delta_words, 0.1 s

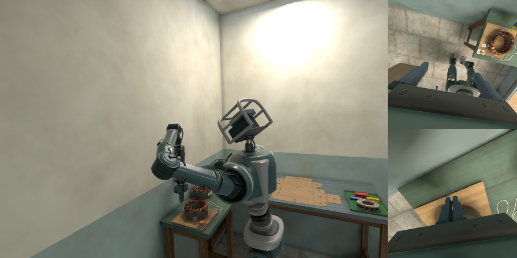R -125 701 1503, -1 100 1, 64 0 77, 5. L -106 324 1049, 0 100 0, 49 0 87, 110. Base. Camera 791, -1 11 99, 100 5 0

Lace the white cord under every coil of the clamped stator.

R right 22 down 1 near 17 cw 1 close 5 L right 0 tipaway 0
